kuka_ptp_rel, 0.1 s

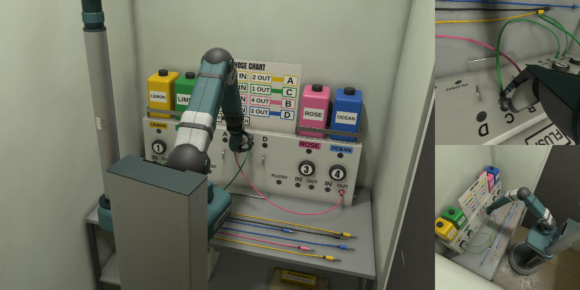R joints -10 46 100 2 -124, 691 79 249, 80 -36 -48, -17 64 -75, 1, tips 15 35 123, 16 59 125, 7 45 63. Torso joints 820. Base. Camera -812 -524 1072, 80 40 -45, 45 -89 1

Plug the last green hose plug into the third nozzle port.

GRIP(0.0)
